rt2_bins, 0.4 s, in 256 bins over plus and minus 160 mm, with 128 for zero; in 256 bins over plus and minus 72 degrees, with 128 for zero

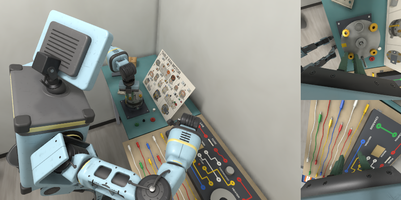R 496 -356 1012, -1 -1 -100, 86 52 -1, 42. L 432 75 994, -1 -1 -100, 85 -52 0, 18. Base. Camera 158 -608 1794, 35 56 -75, 87 -50 3

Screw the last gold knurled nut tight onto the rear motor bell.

0 128 128 128 128 128 128 158 128 127 127 128 128 41 254 128 128 128
